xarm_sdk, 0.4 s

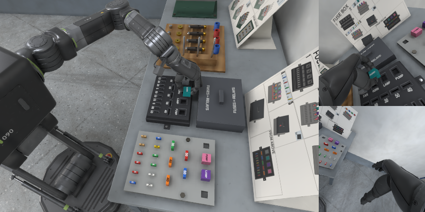R 396 -184 322, 0 0 -100, 100 0 0, 96, tips 15 -12 123, 21 106 124, 4 106 125, -13 107 122, -28 104 102. L 515 386 83, -1 -1 -100, -96 -27 1, 22, tips 15 -28 124, 23 -65 125, 6 -64 125, -10 -42 56, -22 -41 51. Base. Camera 663 -86 655, -30 51 -81, 90 43 -6
right.set_servo_cartesian([395.9, -183.6, 321.8, -179.8, -0.1, 90.0])
right.set_gripper_position(850)
right.move_thumb(14.9, -12.0, 123.1)
right.move_index(21.1, 105.6, 124.2)
right.move_middle(3.9, 106.3, 125.3)
right.move_ring(-12.6, 106.7, 121.6)
right.move_little(-28.1, 104.3, 102.2)
left.set_servo_cartesian([514.9, 386.4, 82.8, 179.4, -0.3, -74.4])
left.set_gripper_position(196)
left.move_thumb(15.3, -27.7, 123.8)
left.move_index(23.1, -65.1, 124.7)
left.move_middle(6.3, -64.4, 125.1)
left.move_ring(-10.0, -42.4, 56.0)
left.move_little(-21.8, -41.5, 50.7)
base.move(0.0, 0.0, 0.0)

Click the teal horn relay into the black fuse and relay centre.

right.set_servo_cartesian([395.5, -183.2, 322.1, -179.8, 0.0, 90.0])
left.set_servo_cartesian([492.3, 424.6, 68.2, 179.3, -0.2, -74.4])
left.set_gripper_position(64)
left.move_thumb(16.3, -55.6, 113.8)
left.move_index(21.4, -50.8, 120.0)
left.move_middle(5.3, -50.0, 118.4)
left.move_ring(-10.1, -43.0, 55.9)
left.move_little(-21.4, -41.1, 51.5)
base.move(0.1, 0.0, 0.0)
